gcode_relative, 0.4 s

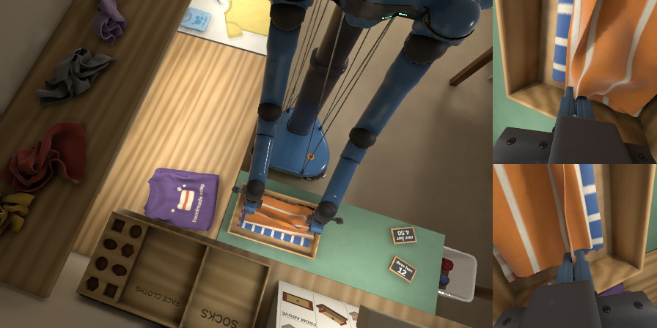R 655 -164 84, 35 0 -94, 94 0 35, 6. L 657 136 84, 35 0 -94, -94 0 -35, 7. Base. Camera 785 -141 1398, -26 -8 -96, -29 96 0

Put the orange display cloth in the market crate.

T1 G91 G1 X4.8 Y9.8 Z-6.5 A-0.1 B-1.3 C0.4 S6.0
T2 G91 G1 X13.2 Y9.0 Z-6.4 A0.2 B-1.6 C-0.3 S5.7
